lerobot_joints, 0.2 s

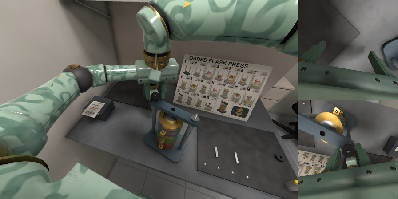R joints 122 -10 -100 77 -94 100 -158, 396 120 275, 1 -1 -100, -51 86 -1, 40. L joints 82 32 -88 80 109 -101 23, 542 193 63, 0 2 -100, -83 -55 -1, 110. Torso joints 360. Base. Camera 133 32 538, 64 27 -72, 39 -92 0
{"right_j1.pos": 121.5, "right_j2.pos": -9.7, "right_j3.pos": -99.8, "right_j4.pos": 77.2, "right_j5.pos": -93.5, "right_j6.pos": 100.2, "right_j7.pos": -158.3, "right_grip.pos": 36, "left_j1.pos": 82.0, "left_j2.pos": 31.9, "left_j3.pos": -87.8, "left_j4.pos": 79.7, "left_j5.pos": 109.4, "left_j6.pos": -100.5, "left_j7.pos": 22.9, "left_grip.pos": 100, "t1.pos": 359.5, "forward.pos": 0.0, "left.pos": 0.0, "turn_left.pos": 0.0}

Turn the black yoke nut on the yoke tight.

{"right_j1.pos": 121.4, "right_j2.pos": -9.8, "right_j3.pos": -99.9, "right_j4.pos": 76.9, "right_j5.pos": -93.5, "right_j6.pos": 100.3, "right_j7.pos": -158.6, "right_grip.pos": 22, "left_j1.pos": 82.0, "left_j2.pos": 31.9, "left_j3.pos": -87.8, "left_j4.pos": 79.6, "left_j5.pos": 109.4, "left_j6.pos": -100.5, "left_j7.pos": 22.8, "left_grip.pos": 100, "t1.pos": 359.5, "forward.pos": 0.0, "left.pos": -0.2, "turn_left.pos": 0.0}
